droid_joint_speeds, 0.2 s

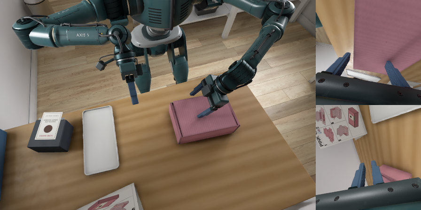R joints 104 66 -93 136 52 -79 -14, 469 -238 201, 76 -4 -64, -64 1 -77, 16. L joints 95 24 -98 81 118 -65 -43, 498 -6 103, -11 -48 -87, 99 -9 -8, 88. Torso joints 370. Base. Camera 796 -254 724, -48 14 -87, 29 96 -1

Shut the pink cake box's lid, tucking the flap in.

[0.04, 0.00, 0.03, -0.01, 0.06, -0.02, -0.03, 0.85, -0.02, -0.17, -0.03, -0.41, 0.35, -0.31, -0.15, 0.20, -0.017, 0.000, 0.000, 0.00]
